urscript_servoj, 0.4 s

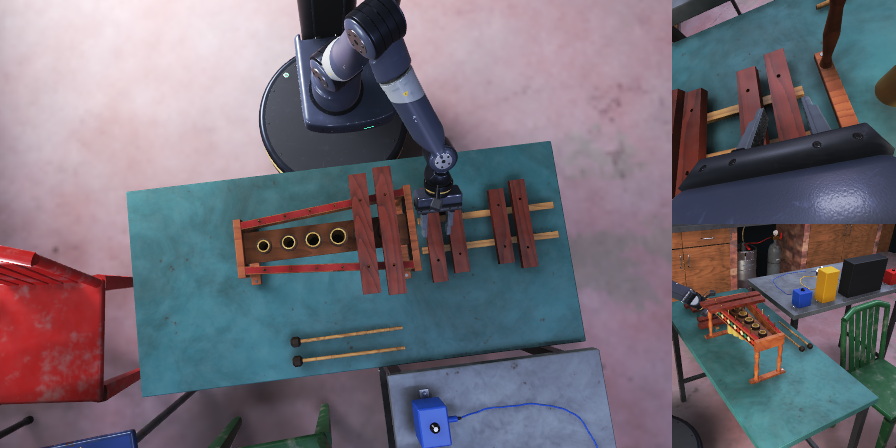R joints -34 22 104 -67 27 89, 527 204 56, 74 0 -67, -1 -100 0, 50. Torso joints 286. Base. Camera 614 -73 1306, -11 2 -99, 12 99 0
servoj([-0.5937, 0.3893, 1.8134, -1.1683, 0.4716, 1.5557])
rq_move(138)
set_torso([0.286])
set_base([0.000, 0.000, 0.0000])

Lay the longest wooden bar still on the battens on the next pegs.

servoj([-0.5853, 0.4533, 1.8206, -1.3091, 0.4410, 1.7061])
